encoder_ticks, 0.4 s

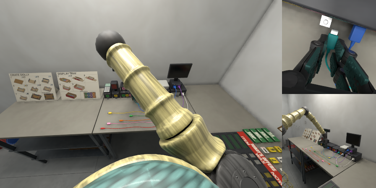R joints 116 -13 -24 91 49 -35 -17, 812 -308 53, 5 -2 -100, -41 -91 0, 17. Torso joints 728. Base. Head -27 42. Camera 125 -38 763, 66 -34 -67, -46 -89 0
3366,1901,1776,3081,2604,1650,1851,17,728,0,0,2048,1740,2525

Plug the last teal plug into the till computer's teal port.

3354,1907,1766,3051,2595,1635,1863,0,728,0,0,2048,1740,2525
